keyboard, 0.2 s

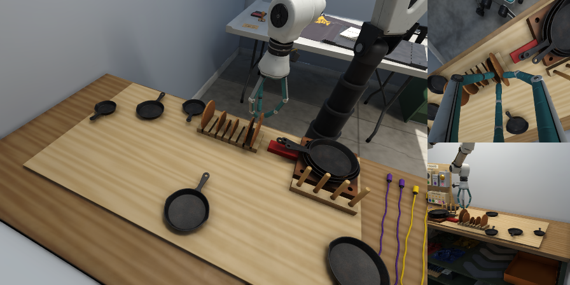R 179 444 552, -1 100 1, 9 1 -100, 24, tips 0 -19 199, 15 9 199, -16 9 199. Base. Camera 596, 4 73 68, 100 -6 0

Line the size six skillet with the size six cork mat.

> f10 s1 x8 thumb 0 -1 0 middle -1 1 0
